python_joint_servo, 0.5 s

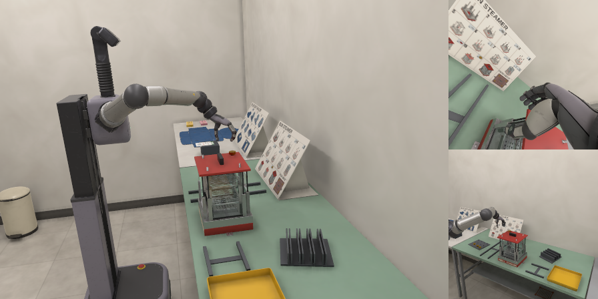R joints 135 54 43 105 -103 -59 68, 551 -235 1076, 0 0 -100, 96 -28 0, 50, tips 12 8 104, 17 70 105, 3 70 105, -11 70 103. Torso joints 822. Base. Camera 341 -1776 1503, 13 95 -29, 99 -15 -6
arm.servo_j([2.359, 0.941, 0.753, 1.837, -1.798, -1.025, 1.194])
arm.gripper.move(0.050)
arm.move_thumb(0.012, 0.008, 0.104)
arm.move_index(0.017, 0.070, 0.105)
arm.move_middle(0.003, 0.070, 0.105)
arm.move_ring(-0.011, 0.070, 0.103)
torso.move(0.822)
base.move(0.000, 0.000, 0.000)

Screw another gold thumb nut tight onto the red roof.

arm.servo_j([2.120, 0.700, 0.815, 1.940, -2.012, -0.819, 1.376])
arm.gripper.move(0.049)
arm.move_thumb(0.012, 0.009, 0.104)
arm.move_middle(0.003, 0.071, 0.105)
arm.move_ring(-0.011, 0.070, 0.102)
